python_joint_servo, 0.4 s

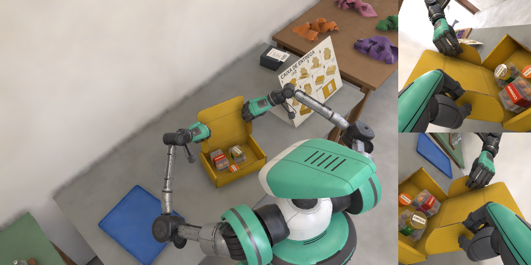R joints 67 49 -46 97 99 -64 -56, 557 -117 206, 34 21 -92, 4 97 24, 0, tips 15 44 121, 21 56 124, 4 57 123, -12 57 122, -26 61 109. L joints 57 41 -32 98 89 -72 -55, 556 113 204, 35 -21 -91, -3 97 -23, 0, tips 16 -43 121, 19 -55 125, 4 -55 125, -13 -56 122, -27 -59 110. Torso joints 231. Base. Camera -280 434 1378, 59 -21 -78, -42 -90 -7
right.servo_j([1.163, 0.851, -0.799, 1.702, 1.730, -1.126, -0.976])
right.gripper.move(0.000)
right.move_thumb(0.015, 0.044, 0.121)
right.move_index(0.021, 0.056, 0.124)
right.move_middle(0.004, 0.057, 0.123)
right.move_ring(-0.012, 0.057, 0.122)
right.move_little(-0.026, 0.061, 0.109)
left.servo_j([1.002, 0.716, -0.560, 1.718, 1.558, -1.264, -0.962])
left.gripper.move(0.000)
left.move_thumb(0.016, -0.043, 0.121)
left.move_index(0.019, -0.055, 0.125)
left.move_middle(0.004, -0.055, 0.125)
left.move_ring(-0.013, -0.056, 0.122)
left.move_little(-0.027, -0.059, 0.110)
torso.move(0.231)
base.move(0.000, 0.000, 0.000)

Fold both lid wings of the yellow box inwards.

right.servo_j([0.954, 1.006, -0.719, 1.948, 1.716, -0.876, -1.087])
right.move_thumb(0.019, 0.064, 0.111)
right.move_index(0.020, 0.043, 0.118)
right.move_middle(0.005, 0.053, 0.122)
right.move_ring(-0.012, 0.052, 0.120)
right.move_little(-0.029, 0.058, 0.109)
left.servo_j([0.755, 0.832, -0.450, 1.962, 1.541, -1.042, -1.066])
left.move_thumb(0.019, -0.065, 0.110)
left.move_index(0.020, -0.039, 0.118)
left.move_middle(0.005, -0.050, 0.123)
left.move_ring(-0.012, -0.052, 0.120)
left.move_little(-0.029, -0.058, 0.110)
